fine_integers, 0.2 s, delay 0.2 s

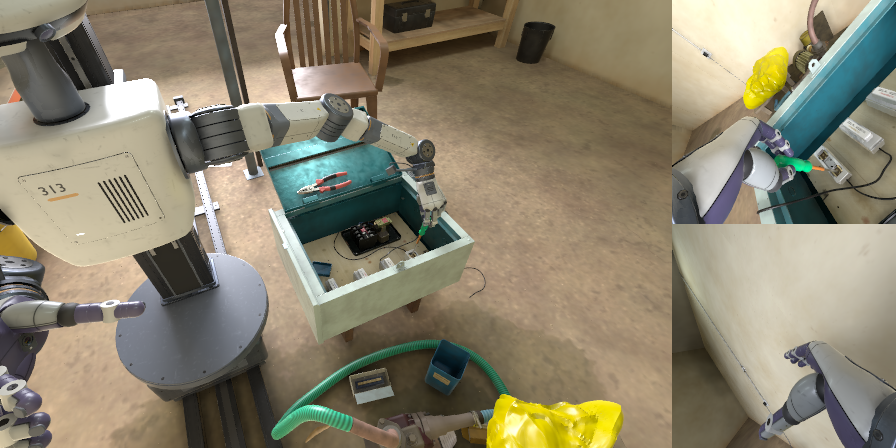R 498 53 923, 46 89 1, 80 -43 41, 96, tips 15 -12 123, 21 106 124, 4 106 125, -13 107 122, -28 104 102. L 85 773 397, 6 9 -99, -98 19 -4, 11, tips 15 -33 124, 23 -57 125, 6 -61 126, -10 -41 61, -21 -40 56. Base. Camera 702 199 1200, -65 27 -71, 41 91 -2
49811,5285,92275,-14039,-13236,-18497,9600,1496,-1203,12307,2111,10564,12424,395,10632,12533,-1254,10667,12163,-2812,10436,10223,8525,77306,39685,-19385,23429,516,1107,1467,-3307,12424,2297,-5735,12502,617,-6092,12605,-989,-4114,6140,-2141,-4026,5554,0,0,0

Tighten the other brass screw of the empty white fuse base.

49816,5324,92274,-14050,-13240,-18490,9600,1492,-1200,12307,2112,10562,12425,393,10631,12533,-1256,10666,12164,-2814,10435,10224,7587,75488,39685,-19580,23595,-424,0,1528,-3746,12313,2277,-5703,12492,610,-5767,12499,-996,-4120,6093,-2146,-4031,5513,4,-3,-1
